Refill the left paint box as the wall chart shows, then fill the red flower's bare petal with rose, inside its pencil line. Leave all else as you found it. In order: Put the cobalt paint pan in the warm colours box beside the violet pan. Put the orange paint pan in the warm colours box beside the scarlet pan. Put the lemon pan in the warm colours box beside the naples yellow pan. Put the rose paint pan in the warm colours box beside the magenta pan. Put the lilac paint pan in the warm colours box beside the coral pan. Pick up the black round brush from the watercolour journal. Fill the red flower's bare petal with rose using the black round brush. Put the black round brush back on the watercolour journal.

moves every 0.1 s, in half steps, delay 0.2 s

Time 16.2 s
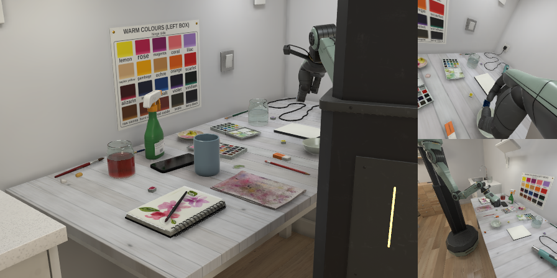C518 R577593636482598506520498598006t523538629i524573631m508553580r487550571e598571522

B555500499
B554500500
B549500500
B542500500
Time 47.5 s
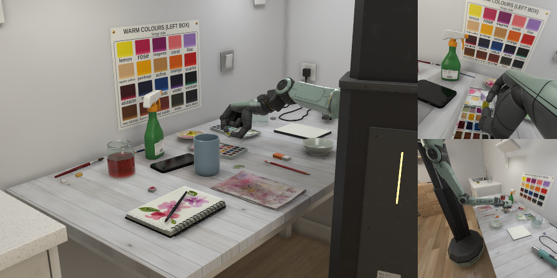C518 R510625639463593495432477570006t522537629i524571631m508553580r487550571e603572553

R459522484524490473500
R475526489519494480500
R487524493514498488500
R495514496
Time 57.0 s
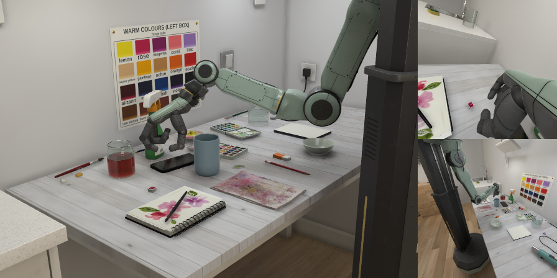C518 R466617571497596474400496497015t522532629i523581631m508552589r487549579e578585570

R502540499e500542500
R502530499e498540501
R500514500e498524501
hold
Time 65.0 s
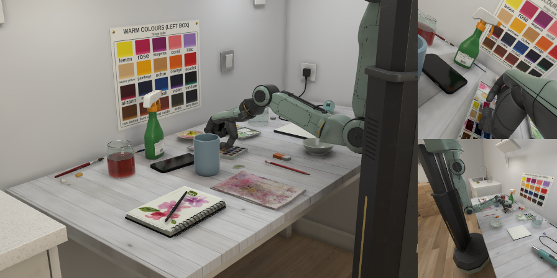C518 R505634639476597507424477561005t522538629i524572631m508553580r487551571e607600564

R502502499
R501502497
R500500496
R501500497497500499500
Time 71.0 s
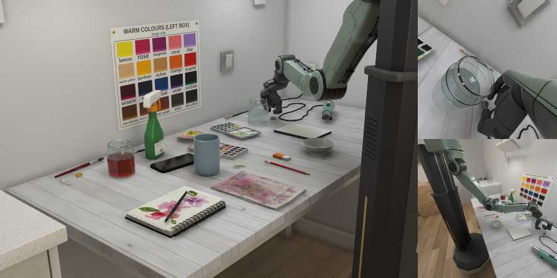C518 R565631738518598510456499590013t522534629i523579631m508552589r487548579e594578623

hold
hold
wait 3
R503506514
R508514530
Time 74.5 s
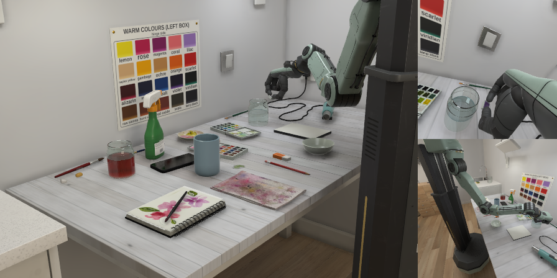C518 R559609724456590504458476588006t522538629i524571631m508553580r486550571e606585616

R438496402495488524500
R434504402496486514500
R433508400497484504500
R433510400501484497500
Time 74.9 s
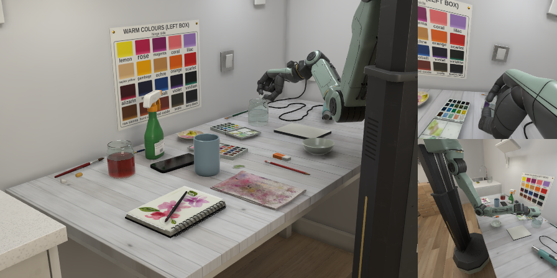C518 R547607705444583497455472585006t522538629i524571631m508553580r486550571e606592601

R432512398505484488500
R434516399511484478500
R437522404517486470500
R440530410522488465500
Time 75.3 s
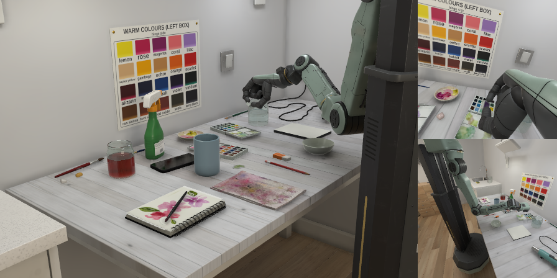C518 R533610683453588496443474578006t522538629i524571631m508553580r486550571e603597586

R446532420526490465500
R454534430529492466500
R459538436529494466500
R463540443532496466500
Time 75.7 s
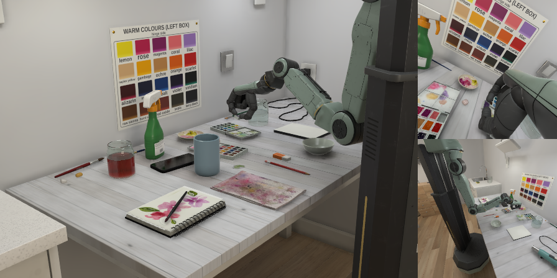C518 R522618665479597512431477568006t522538629i524571631m508553580r486550571e602599574

R468542451531498469500
R473542460527498475500
R483538473521498481500
R489534485515500487500
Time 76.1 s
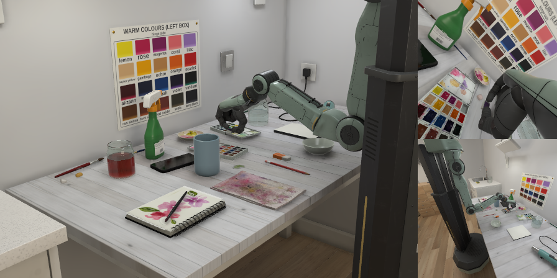C518 R516627655501594534425479562006t522538629i524571631m508553580r486550571e604600566

R496520493
R499506498502498499500
hold
hold
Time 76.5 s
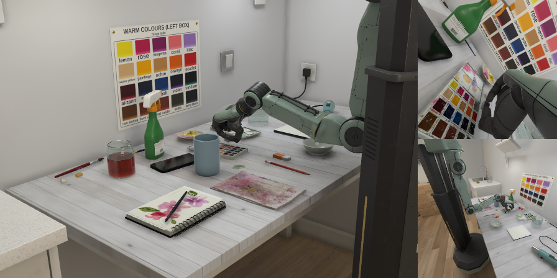C518 R515631653507591540423479560006t522538629i524571631m508553580r486550571e605600565

hold
hold
R498500497499500503500
R498502492498498505500
R497504490497494506500
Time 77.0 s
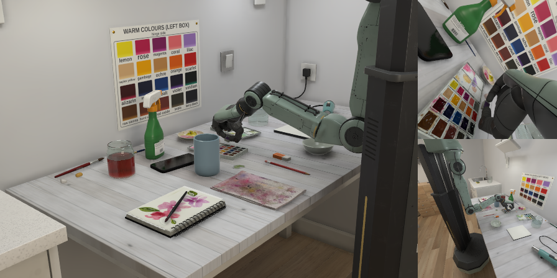C518 R515631653506591540423479560006t522538629i524571631m508553580r486550571e605600565

R496504493497494506500
R498508497
R498512497499498503500
R499510498
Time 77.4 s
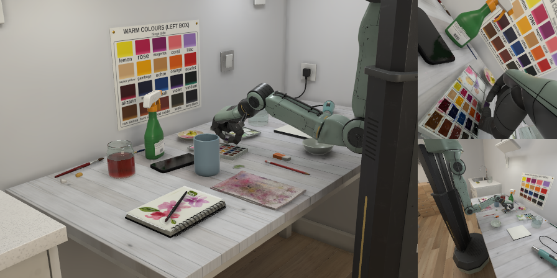C518 R514633651501592539422477558006t522538629i524571631m508553580r486550571e607600564

R500508500
hold
R501502497
hold
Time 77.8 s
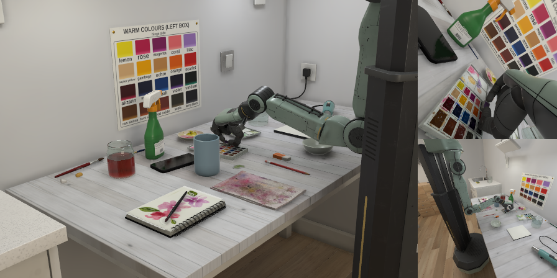C518 R514634651500592538422476557006t522538629i524571631m508553580r486550571e607600563

R500500496
R500500496497500499500
R501502497495500498500
R500502500492500498500
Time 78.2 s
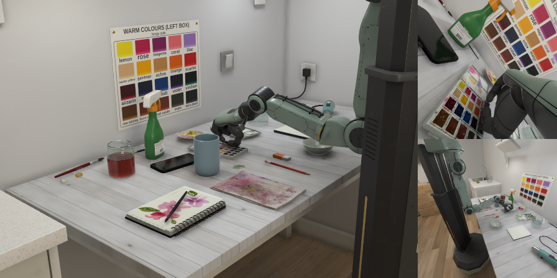C518 R514635650500593537422477558006t522538629i524571631m508553580r486550571e608600563

R500502500489500497500
R499502503487500498500
R500502504485500497500
R500502504482500496500
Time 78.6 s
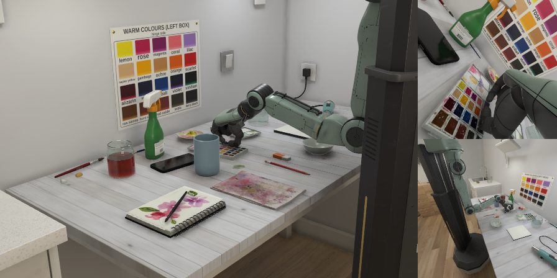C518 R514635650502595531421483559005t522538629i524571631m508553580r486550571e605600565

R497500504479500496500
R498500505479500496500
R498502505479500496500
hold
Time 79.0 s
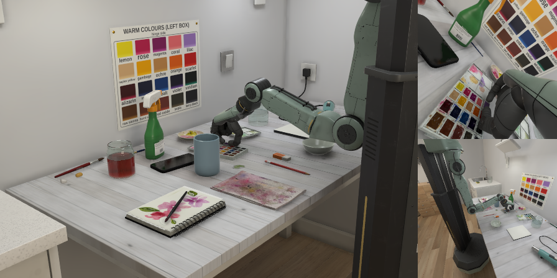C518 R514636651505599516421494561006t522538629i524571631m508553580r486550571e600599570

R499498503496500500500
hold
hold
Rt501503499i500498500
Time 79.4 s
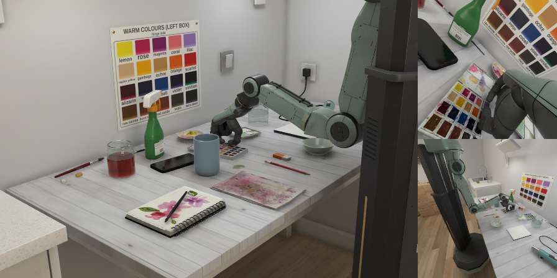C518 R513636651506599510421498561006t522538629i524571631m508553580r486550571e598599573

Rt500501500i500499500
Rt500499500i500500499
Ri500501499
Rt500498500i500502500
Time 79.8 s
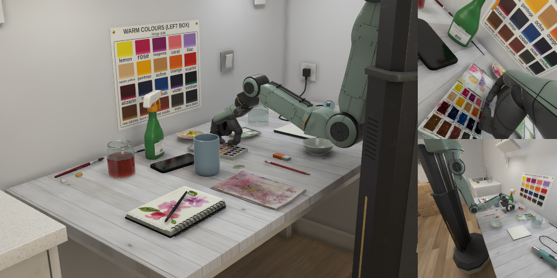C518 R513636651506599510421498561006t522538629i524571631m508553580r486550571e598599573

Rt500497500i499504500m500500502r500500502
Rt500494500i499507500m500499505r500499505
Rt500497500m500500506r500499506
Rt500499500m500499506r501499505
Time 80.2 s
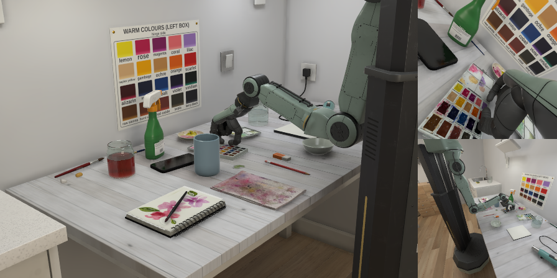C518 R513636651506599510421498561011t522534629i524576631m508553582r486549573e598599573

Rm500500504r501500504
R502498499m500500503
R500484496498500501500
R500468491496500505500
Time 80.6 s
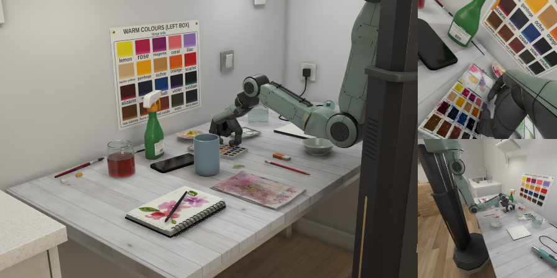C518 R514635650506599510421498561014t522533629i523579631m508553589r487549579e598599573

R500458488490498515500
R502458483482498526500
R500458472475496533500
R500456463472494536500
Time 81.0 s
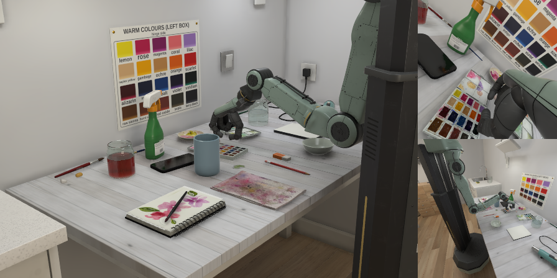C518 R513626647491600500421493560014t522533629i523579631m508553589r487549579e600599572

R497454458473492538500
R495458450471490539500
R493458442470488537500
R491460431470486537500
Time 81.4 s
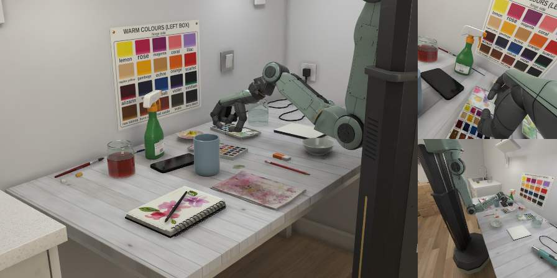C518 R511617637467593481420483558014t522533629i523579631m508553589r487549579e605600569

R485462417471484534500
R482464402474484531500
R478470391480486522500
R475478386488486511500
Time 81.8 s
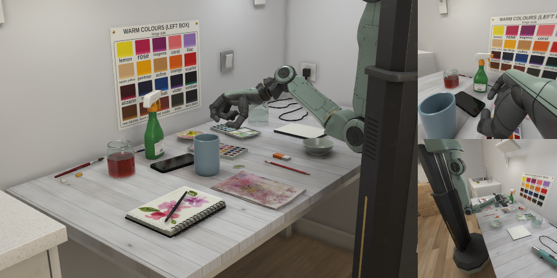C518 R508608618449576459419474553014t522533629i523579631m508553589r487549579e610600562

R472486385494488506500
R472492385497490502500
R473494382498488501500
R473496382500486500500
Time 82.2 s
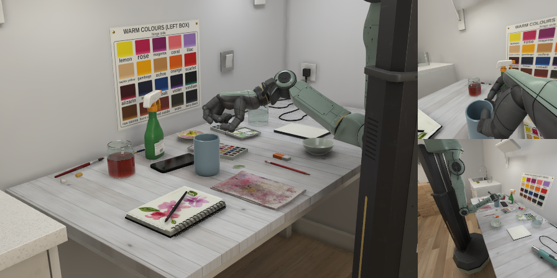C518 R502604593449571451416473548014t522533629i523579631m508553589r487549579e618600554

R474500384500488500500
R473502387500488500500
R475506395503490496500
R476510404508492493500
